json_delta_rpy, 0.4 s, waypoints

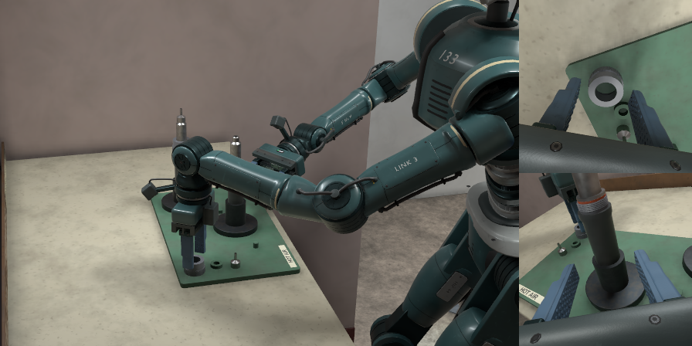R 481 -96 93, 63 74 -24, 77 -64 0, 62. L 583 125 48, 0 0 -100, -28 -96 0, 54. Base. Camera 446 1577 895, 1 -91 -42, -100 -2 2

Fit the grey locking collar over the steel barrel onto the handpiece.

{"right": {"position": {"x": 0.2, "y": 0.0, "z": -0.1}, "rotation": {"roll": 0.1, "pitch": 0.5, "yaw": -0.1}}, "left": {"position": {"x": -0.1, "y": -0.8, "z": -20.7}, "rotation": {"roll": 0.0, "pitch": -0.2, "yaw": -0.1}, "grip": 0.46}, "base": {"forward": -0.6, "left": -0.1, "turn_left": 0.0}}
